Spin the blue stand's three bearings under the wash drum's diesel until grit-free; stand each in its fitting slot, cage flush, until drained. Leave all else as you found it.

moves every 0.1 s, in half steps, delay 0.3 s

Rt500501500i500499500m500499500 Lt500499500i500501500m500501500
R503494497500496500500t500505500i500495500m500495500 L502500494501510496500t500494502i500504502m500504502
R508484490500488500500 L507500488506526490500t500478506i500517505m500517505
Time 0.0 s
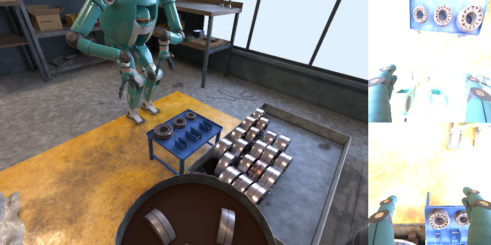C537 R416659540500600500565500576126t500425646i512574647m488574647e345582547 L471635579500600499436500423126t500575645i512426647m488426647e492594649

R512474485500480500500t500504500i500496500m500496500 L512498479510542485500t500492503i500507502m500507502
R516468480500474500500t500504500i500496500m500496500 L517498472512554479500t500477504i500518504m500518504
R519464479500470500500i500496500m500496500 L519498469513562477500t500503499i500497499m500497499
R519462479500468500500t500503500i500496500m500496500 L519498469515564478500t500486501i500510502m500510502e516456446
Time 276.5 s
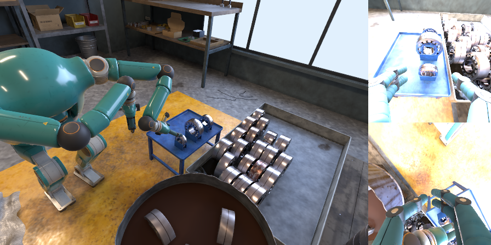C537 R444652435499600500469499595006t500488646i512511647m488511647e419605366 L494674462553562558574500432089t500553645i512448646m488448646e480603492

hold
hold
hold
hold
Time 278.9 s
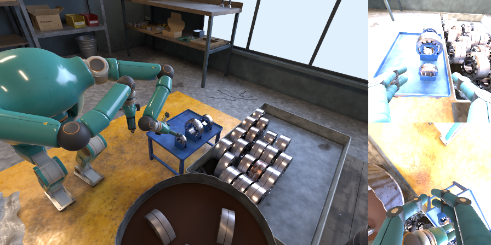C537 R444652435499600500469499595006t500488646i512511647m488511647e419605366 L494674462553562558574500432089t500553645i512448646m488448646e480603492

hold
hold
hold
hold
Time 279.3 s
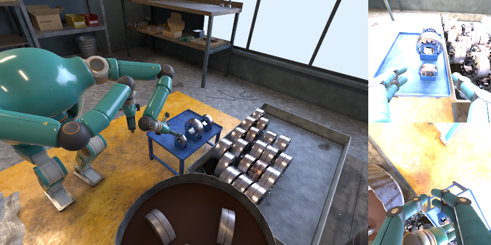C537 R444652435499600500469499595006t500488646i512511647m488511647e419605366 L494674462553562558574500432089t500553645i512448646m488448646e480603492

hold
hold
hold
hold
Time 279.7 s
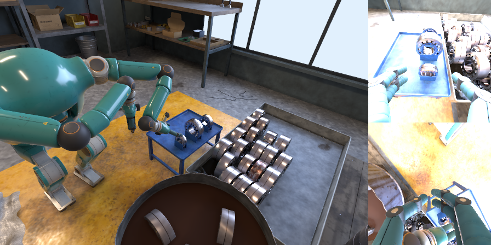C537 R444652435499600500469499595006t500488646i512511647m488511647e419605366 L494674462553562558574500432089t500553645i512448646m488448646e480603492

hold
hold
hold
hold
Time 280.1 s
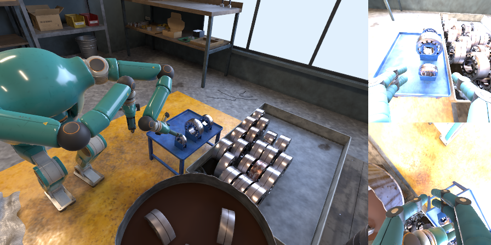C537 R444652435499600500469499595006t500488646i512511647m488511647e419605366 L494674462553562558574500432089t500553645i512448646m488448646e480603492

hold
hold
hold
hold
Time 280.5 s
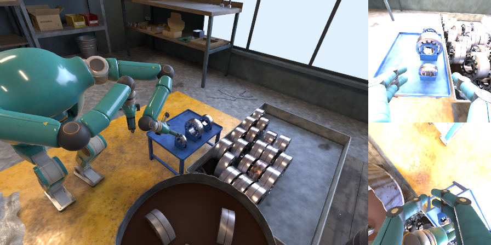C537 R444652435499600500469499595006t500488646i512511647m488511647e419605366 L494674462553562558574500432089t500553645i512448646m488448646e480603492

hold
hold
hold
hold
